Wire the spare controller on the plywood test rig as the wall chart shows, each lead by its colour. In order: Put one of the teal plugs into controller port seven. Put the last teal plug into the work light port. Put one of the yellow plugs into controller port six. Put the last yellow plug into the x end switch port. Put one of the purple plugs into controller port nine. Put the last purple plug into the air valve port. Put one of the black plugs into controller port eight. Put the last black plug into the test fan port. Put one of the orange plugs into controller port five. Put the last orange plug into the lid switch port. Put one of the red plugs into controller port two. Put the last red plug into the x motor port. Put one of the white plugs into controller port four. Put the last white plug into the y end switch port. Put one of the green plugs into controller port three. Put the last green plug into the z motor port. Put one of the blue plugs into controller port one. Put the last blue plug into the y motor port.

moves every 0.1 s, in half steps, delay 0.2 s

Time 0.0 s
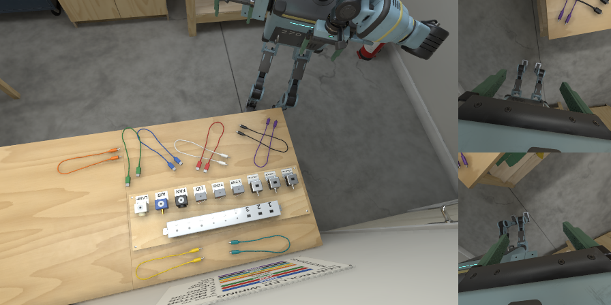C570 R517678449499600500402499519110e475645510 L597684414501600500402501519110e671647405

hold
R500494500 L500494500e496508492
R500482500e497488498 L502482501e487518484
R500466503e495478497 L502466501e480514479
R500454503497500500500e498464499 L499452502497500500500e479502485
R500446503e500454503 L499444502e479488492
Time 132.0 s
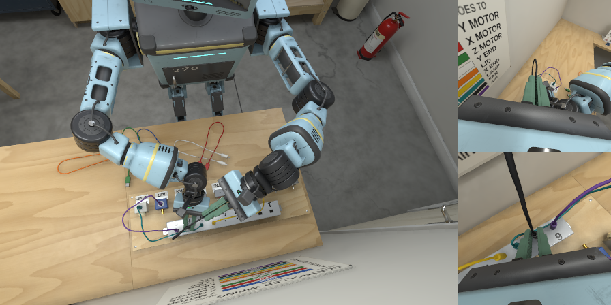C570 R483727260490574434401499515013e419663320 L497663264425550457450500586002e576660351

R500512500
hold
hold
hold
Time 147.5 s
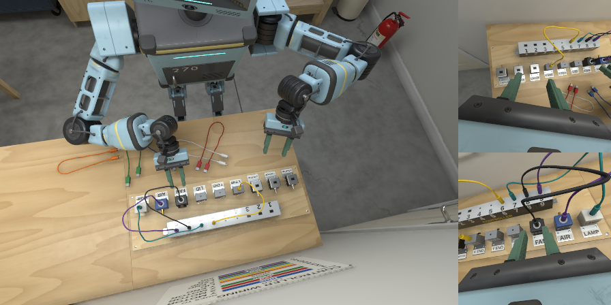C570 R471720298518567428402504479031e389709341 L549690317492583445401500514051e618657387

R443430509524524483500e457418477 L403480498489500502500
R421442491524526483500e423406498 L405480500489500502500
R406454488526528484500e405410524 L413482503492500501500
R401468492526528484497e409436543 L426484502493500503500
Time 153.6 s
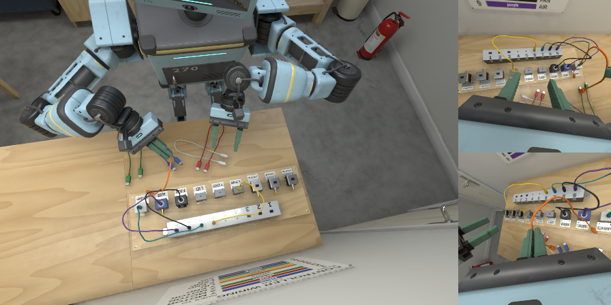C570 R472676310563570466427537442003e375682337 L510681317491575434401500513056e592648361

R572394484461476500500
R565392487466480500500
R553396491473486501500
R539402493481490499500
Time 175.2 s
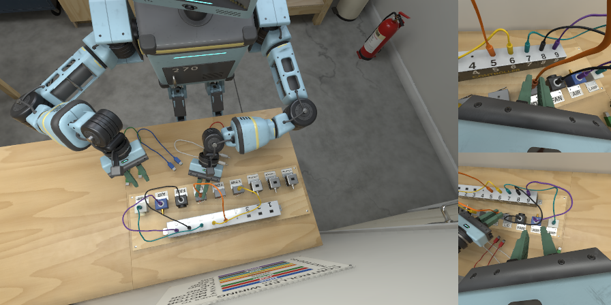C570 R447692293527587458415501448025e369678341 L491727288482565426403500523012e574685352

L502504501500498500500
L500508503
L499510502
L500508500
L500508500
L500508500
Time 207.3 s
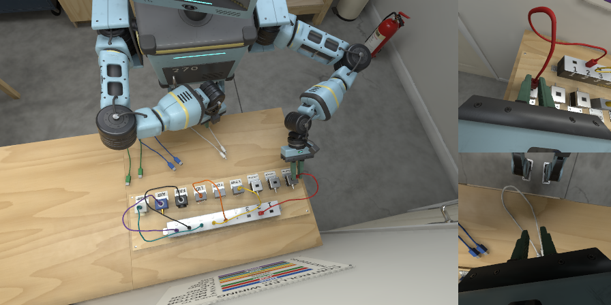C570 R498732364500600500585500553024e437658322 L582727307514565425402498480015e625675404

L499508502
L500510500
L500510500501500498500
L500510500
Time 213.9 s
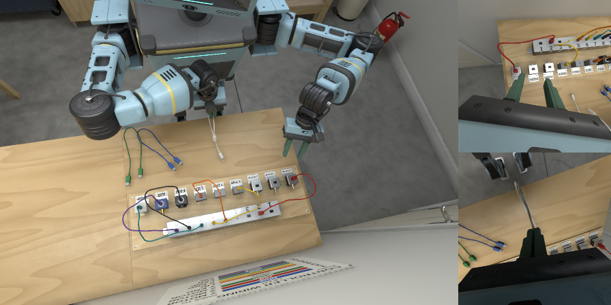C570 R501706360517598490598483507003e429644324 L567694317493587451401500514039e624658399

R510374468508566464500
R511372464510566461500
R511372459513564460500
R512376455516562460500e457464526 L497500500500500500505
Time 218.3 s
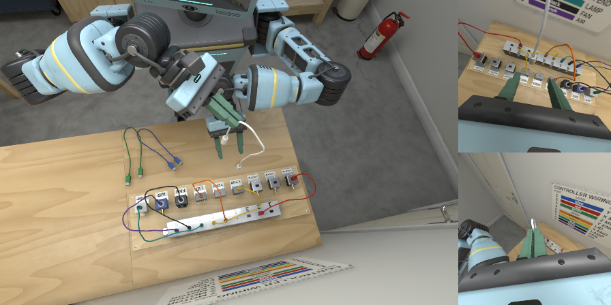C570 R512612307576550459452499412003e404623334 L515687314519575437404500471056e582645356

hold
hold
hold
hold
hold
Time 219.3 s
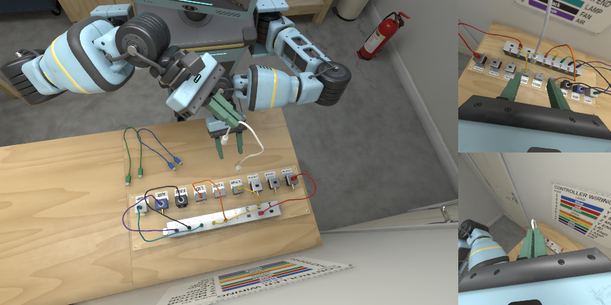C570 R512612307576550459452499412003e404623334 L516686314520574436404500471048e582645356

L525494461496500499500
L523498460496500499500e514502508
L517502465e507500505
L510502475
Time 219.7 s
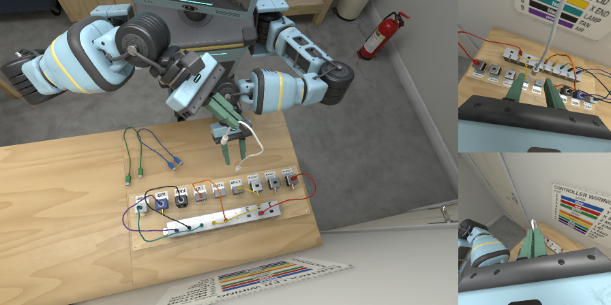C570 R512612307576550459452499412003e404623334 L520685307520573434404499471040e585646357

L506504485500500500460
L503502492
hold
L500500500
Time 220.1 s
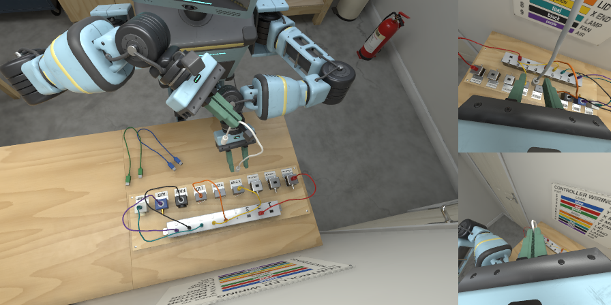C570 R512612307576550459452499412003e404623334 L522686302520572433404500471027e586646358

hold
hold
R498502499 L500500497500502500500
R497516493 L501500488506512499500
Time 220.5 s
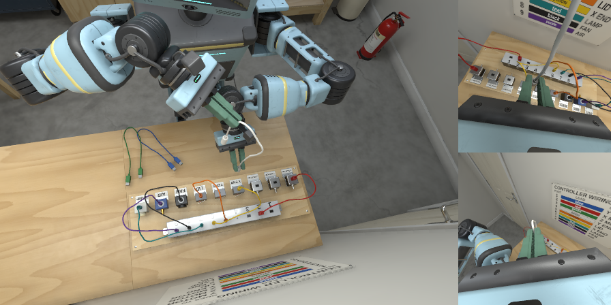C570 R512612307576550459452499412003e404623334 L522686302520572433404500471012e586646358

R495534487 L503502475514526498500
R489560473500502500500 L506508453521542495500
R486582464e469540488 L509512435524556497500
R484592460500502500500 L508514430521564498500
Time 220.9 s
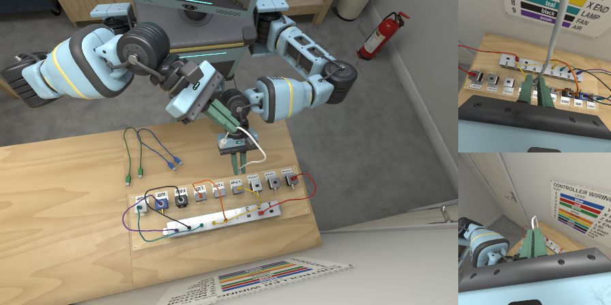C570 R511617305576550458452499412003e403626333 L522687298512576436401503485012e588647359

R483592461 L508518430517566500500
R485590462502502501500 L506524436510564502500e502534494
R486586464 L505530440507564505500e496534492
R486586464500502500500 L506536446503564507500
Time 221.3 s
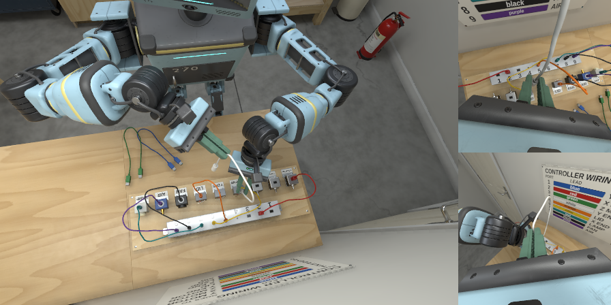C570 R508637296575550457451499413003e396636331 L524691284486585450405503531012e592652360

R485584465 L506542450499562509500
R487584466500502500500 L504554456493562510500
R487572469e487532498 L501558464489562512500
R490560476500502500500 L501562471487556515500
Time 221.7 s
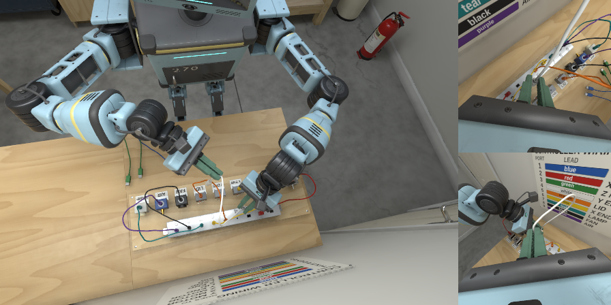C570 R505655288575550456450500414002e392646329 L525699272460585464429497571012e589662357

R491540484 L500566478487550515500
R494524491 L499570484486540512500
R498510496 L498566489490524508500
L499556494495512504500
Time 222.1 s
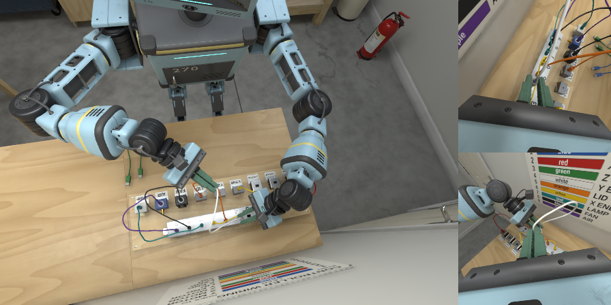C570 R503667283574550455449500414002e389653328 L525713267439576478463498593012e582675353

L501536498
R500500500 L503522500
L501508498
hold
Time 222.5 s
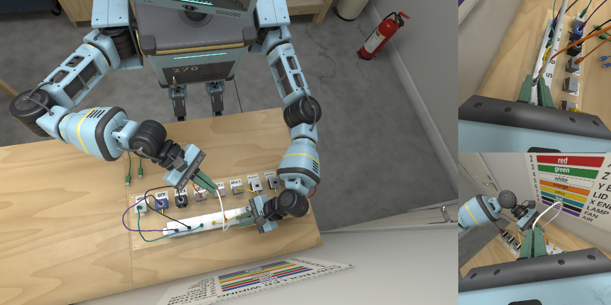C570 R503667283574550455449500414002e389654328 L525724266435574481471500596012e576682352

hold
hold
hold
hold
hold
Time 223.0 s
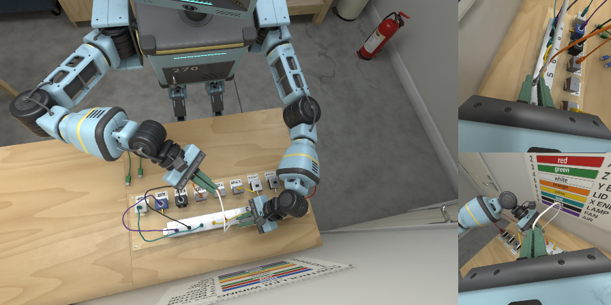C570 R503667283574550455449500414002e389654328 L525724265436574480471500596012e576682352

L498506506
L499512512e519502508
L500512514e520502509
L499504512498500499500
L496502512
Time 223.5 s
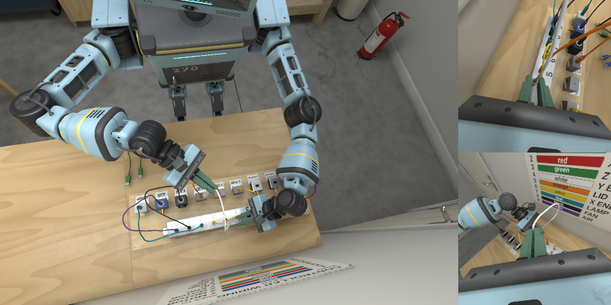C570 R503668283574550455449500414002e389654328 L525726267436574481471500596012e577683353

L498502510
hold
hold
L500500500
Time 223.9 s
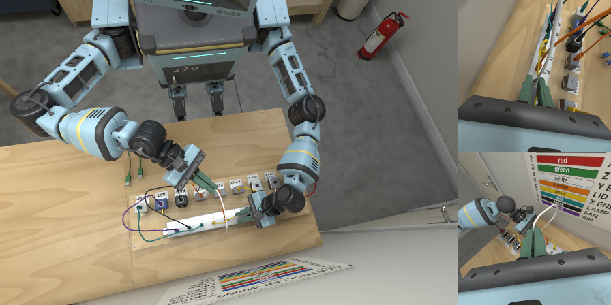C570 R503667283574550455449500414002e389654328 L525726269436574480471501596012e581683355

L500502500
L500504500
L500506500
L500508500
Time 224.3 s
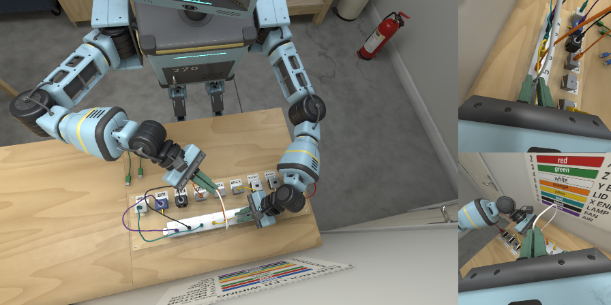C570 R503667283574550455449500414002e389654328 L525727269436574480471501596012e581684355

L500512500
hold
hold
hold
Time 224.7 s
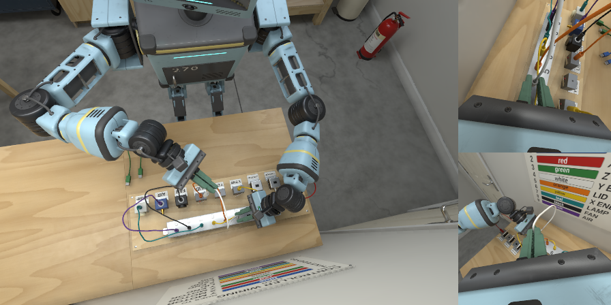C570 R503667283574550455449500414002e389653328 L525728270436574480471501596012e581684355

L500512500501500498500
L500518500
L500524500502500497500
L500526500
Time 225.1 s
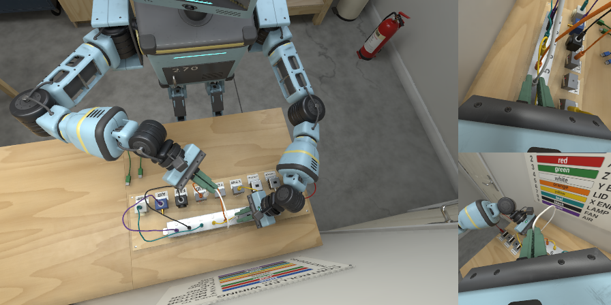C570 R503667283574550455449500414002e389654328 L525729270436574480471501596012e581684355

L500532500
L502536501501500496500
L502528501
hold
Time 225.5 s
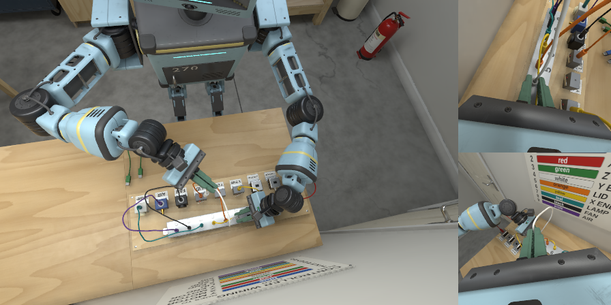C570 R503667283574550455449499414002e389654328 L525730270436574480471501596012e580685355

L502520501502500497500
L502512501503500500500
L502510501
hold
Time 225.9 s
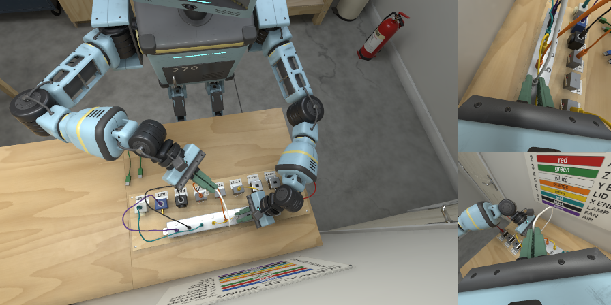C570 R503668283574550455449500414002e389654328 L525730270436574480471501596012e580686355

hold
hold
L500510500501500498518
hold
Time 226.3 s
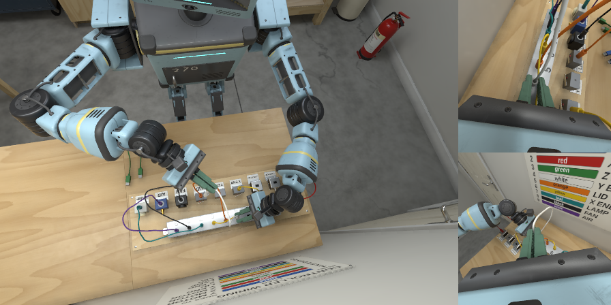C570 R503667283574550455449500414002e389654328 L525730270435574480471501596012e581686355

L500502500
hold
L502498501
L512488504
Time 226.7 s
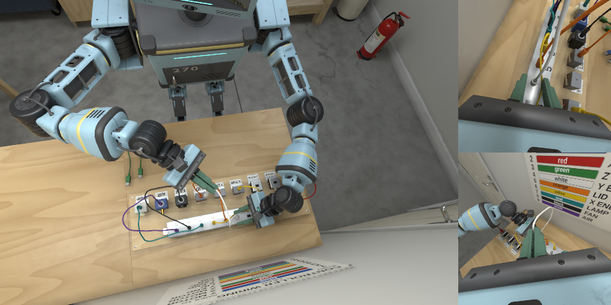C570 R503667283574550455449500414002e389654328 L525732270436574480471500596030e580686355

L524472507
L544448514
L561430521
L570420522501496498500e558458526
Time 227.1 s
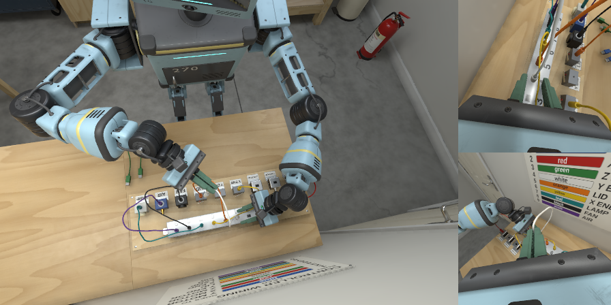C570 R503667283574550455449500414002e389653328 L528727271436574480471500596030e583685356

L563420522501492498512e555456529
L521426532501484498500
L476434542501476498520
L438448547501474498500
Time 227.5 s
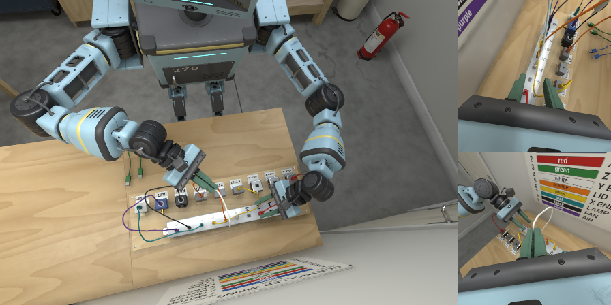C570 R503667283574550455449500414002e389654328 L542710276438575477466501594042e595677361

L419458546501474498500
L410468545502472501500
L411472543500472503500
L416476539500474503500e486470488
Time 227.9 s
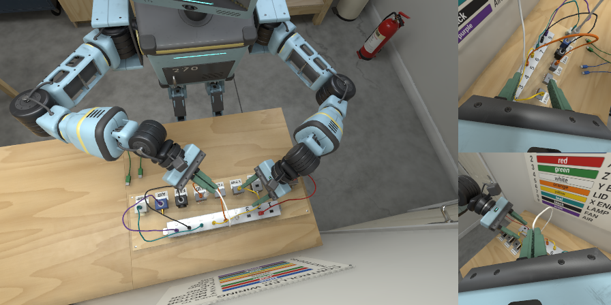C570 R503667283574550455449500414002e389654328 L528699285445576465448501585056e602671367

L428480533500478503500e481470485
L451486522498482503500
L471494514499488502500
L487496505500494503500
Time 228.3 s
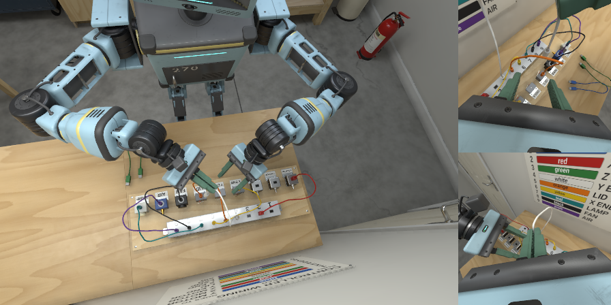C570 R503667283574550455449500414002e389653328 L511694293451575455433501575056e599665364

hold
L500500500500500500500
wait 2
L493500495498492503494
L485498490496482509487
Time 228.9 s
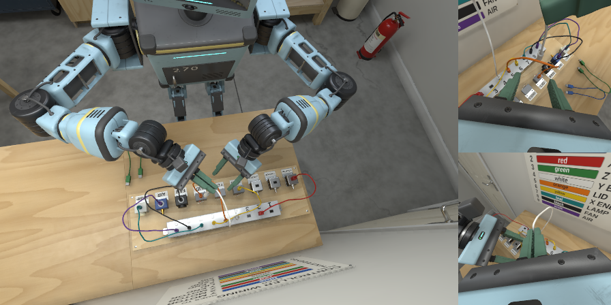C570 R503667283574550455449500414002e389653328 L509693294452574453430500571056e598664363

L474498482493472517500
L465500473490466522497
L463502469490466522500
L466502469490470522500
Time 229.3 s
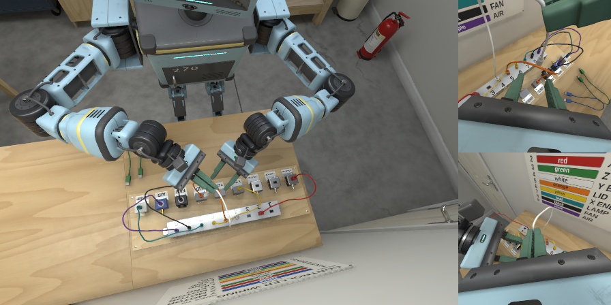C570 R503667283574550455449500414002e389653328 L506693292454569445422497562043e596666362

L471504468493480517500
L478504472496490509500
L487504481
L494504488500500500460
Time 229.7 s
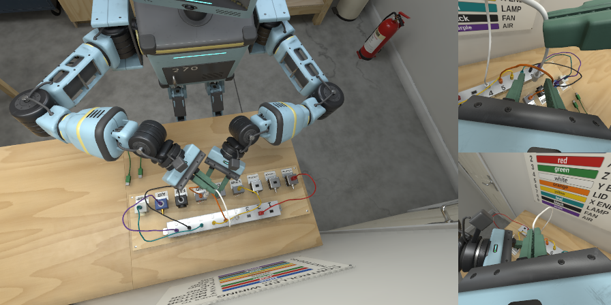C570 R503667283574550455449500414002e389653328 L498693285457558431411489545040e590672358

L497502493500500500500
hold
hold
hold
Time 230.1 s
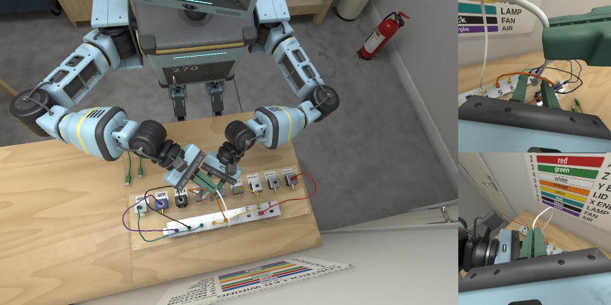C570 R503667283574550455449500414002e389653328 L496694282458557430411488544020e587673356

hold
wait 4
R502500501500500500522
R499496502 L503502502501498498500
R487492508497498505500 L514506512505488496500
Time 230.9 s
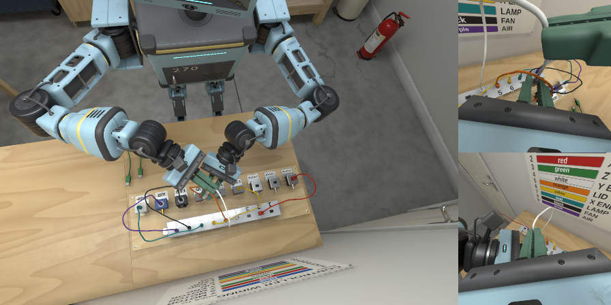C570 R503667283574550455449500414002e389653328 L496694282458557430411488544012e587673356

R471488517491492513500 L527516524512478494500e503488500
R447494531484484526500 L541544536517462490500e497496498
R426508543479474537500 L549574542519448487500e484512491
R417530545475466543500 L540594533516442484500e469528485
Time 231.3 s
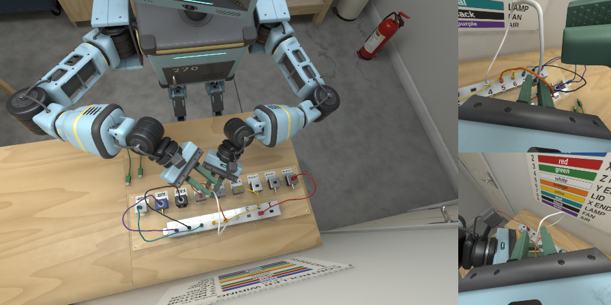C570 R500666285573552456451494413024e387652330 L499696284465561429407488535012e588672356

R419552543474462548500 L531602519510446485500e452540481
R420558544476458549500 L520596509505456489500e453542484
R423564544477454547497 L513584506503468492500e461542490
R425566545478452546500 L507558505502480494500e472530495
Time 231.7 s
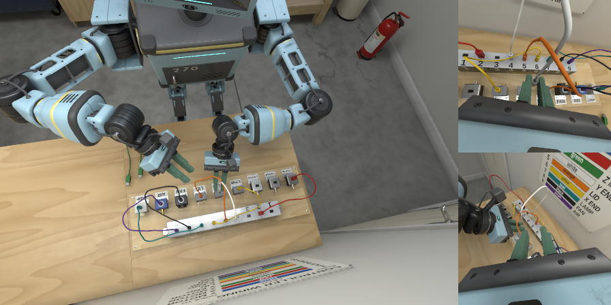C570 R483672294565565460478466408024e375650337 L508714291500571429400496496012e582677354

R422566545480450547500 L502536501500492497500
R423566544483448545500 L502518501498498499500
R423566544485446543500
R426564543487444542500
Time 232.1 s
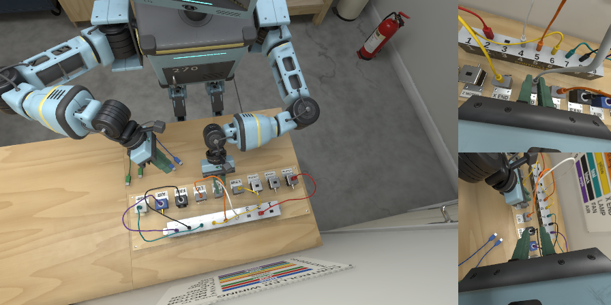C570 R466685304552579468524451416021e365653344 L510727292514571431402501480012e576684352

R424566542490442539500
R424566542492442539500
R423566544494440537500
R426564543498438535500
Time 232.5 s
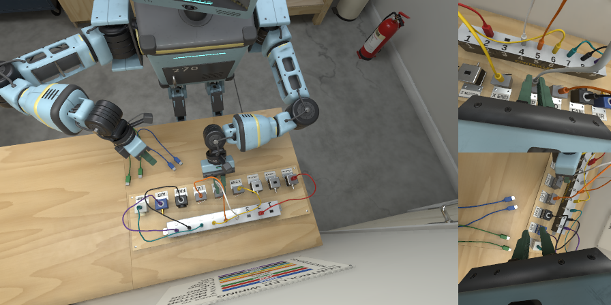C570 R450700313537590478569458441021e358658351 L510728293515571431402501480012e576684353

R426566543500438532500e475514536
R429568543503438531500e477512533
R428568540505438531500
R438564537509442526500
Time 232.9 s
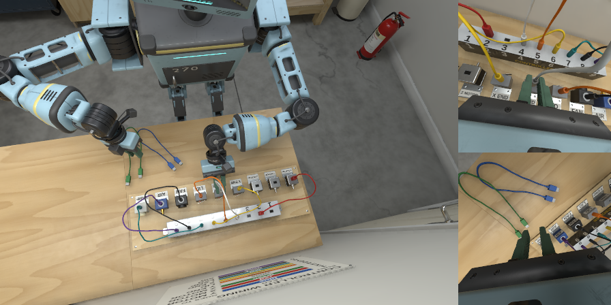C570 R433714322520597488596478481021e352662359 L510728293515571431402501480012e576684353

R451556529508450520500
R467542519505464513500
R481528509503476510500
R493514503
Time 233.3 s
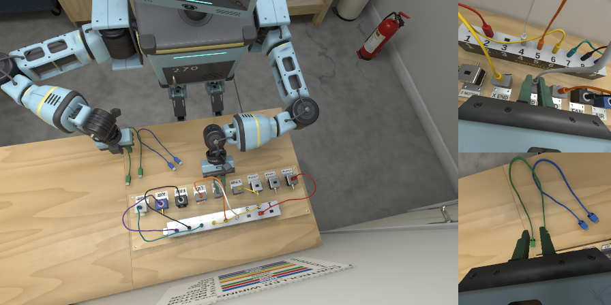C570 R420728330504600498597497523021e349665364 L510728293515571431402501480012e576684353

R500504500502498501500
R500500500
hold
hold
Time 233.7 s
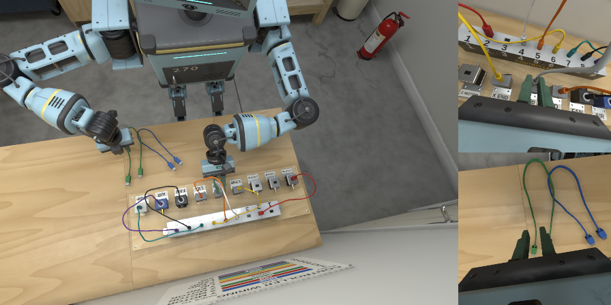C570 R418732331500600500594500533021e349666364 L510728292515571431402501480012e576684353

L498504499
L498506499
L500508500
L500508500
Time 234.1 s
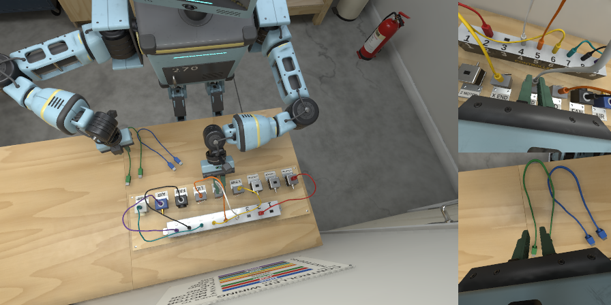C570 R418732331500600500594500533021e349666364 L510729292515571431402501480012e576684353

L500508500
L500508500
L500510500
L500510500
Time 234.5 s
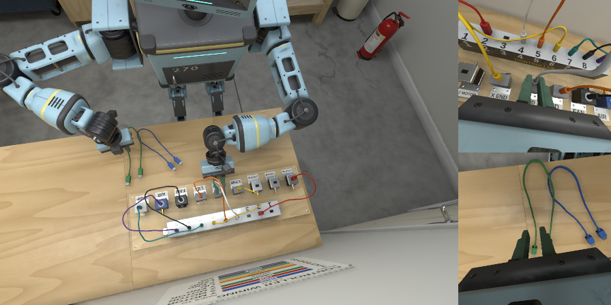C570 R418732331500600500594500533021e349666364 L510730292515571431402501480012e575685353

L501510498503500500500
L500508497
hold
hold
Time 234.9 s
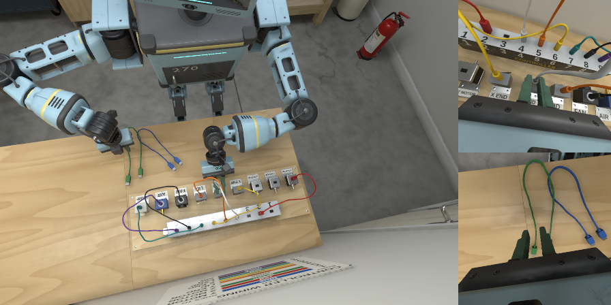C570 R418732331500600500594500533021e349666364 L510731293515571431402501480012e575686353

L500508497502500501500
L500514497
L500518497502500501500
L500522497502500501500
L500526497
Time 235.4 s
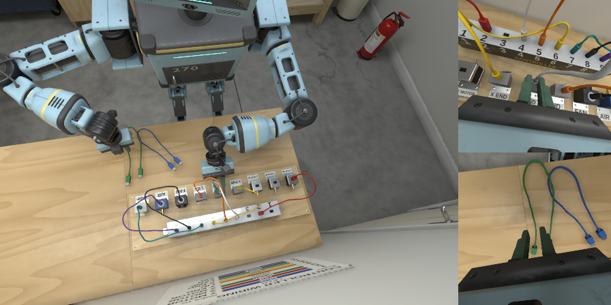C570 R418732331500600500594500533021e349666364 L510732293515572432402501480012e575687353

L500530497
hold
L498522499
L498514499
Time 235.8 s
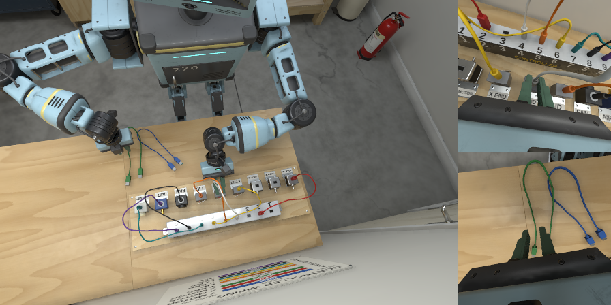C570 R418732332500600500594500533021e349666364 L510733293515571431402501479012e575688353

L500506497502502501500
L500504497
hold
hold
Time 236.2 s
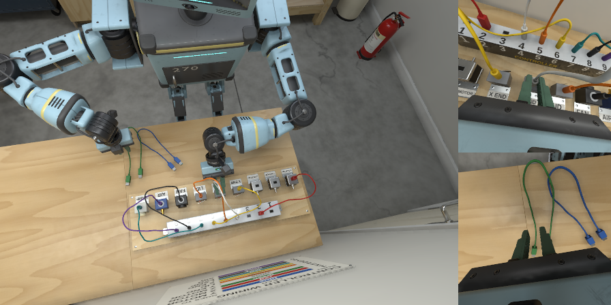C570 R418732331500600500594500533021e349666364 L510733293515571431402501479012e575688353

hold
R500510497 L500504497500500500518
R500524497
R501542498500498500500
R501556498
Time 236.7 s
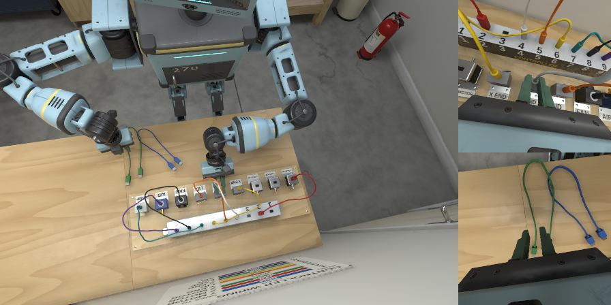C570 R418732331500600500594500533021e349666364 L510734293515571431402501480021e575688353

R500556500
R498548499
R498534499
R499522502497500500479
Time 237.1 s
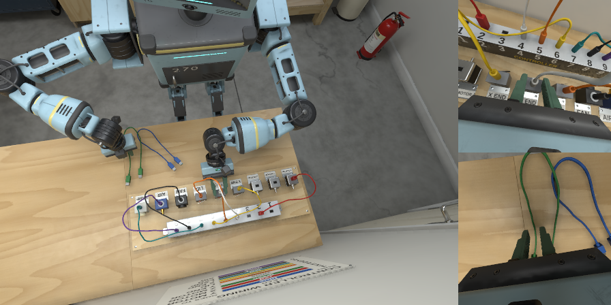C570 R418743331500600500594500534021e350669362 L510734292515571431402501480030e575688353

hold
R500502500500500500500
hold
R500496500 L499500502
